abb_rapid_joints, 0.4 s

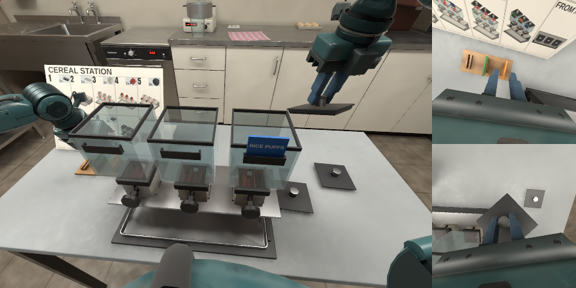R joints 126 63 -100 109 105 -99 46, 423 -300 297, 16 -1 -99, 0 -100 0, 23. L joints 92 49 -97 93 80 -68 33, 567 244 105, 34 -7 -94, -23 -97 -1, 24. Torso joints 310. Base. Camera 112 -15 484, 73 -13 -67, -18 -98 0
T_ROB_R: MoveAbsJ [125.7,63.2,-99.9,108.6,105.2,-99.3,45.8], vmax, fine, tool0;
T_ROB_R: g_MoveTo 22.6;
T_ROB_L: MoveAbsJ [92.2,49.1,-97.3,93.2,79.6,-67.5,33.3], vmax, fine, tool0;
T_ROB_L: g_MoveTo 23.6;
Set_torso [309.5];
Set_base [0.0,0.0,0.0];

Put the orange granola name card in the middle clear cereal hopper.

T_ROB_R: g_MoveTo 17.4;
T_ROB_L: MoveAbsJ [90.7,48.2,-97.6,92.0,78.7,-66.3,33.4], vmax, fine, tool0;
